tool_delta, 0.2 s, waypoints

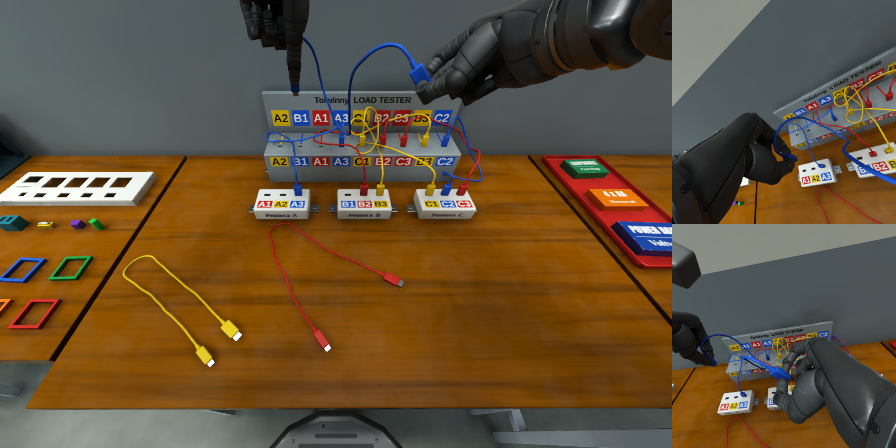R 101 132 327, -67 71 24, 34 0 94, 0, tips 19 36 106, 21 55 108, 7 45 63, -10 43 56, -22 42 51. L -62 130 400, -3 100 0, 25 0 -97, 0, tips 15 -36 124, 16 -55 125, 6 -45 63, -10 -43 56, -22 -42 51. Base. Head 0 36. Camera 426, 0 76 65, 100 0 0

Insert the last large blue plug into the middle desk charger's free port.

R480501520506500494500t502509496i500489493m500500500r500500500l500500500 L505453532501499509500t501489496i502513495m500500500r500500500l500500500 E499500
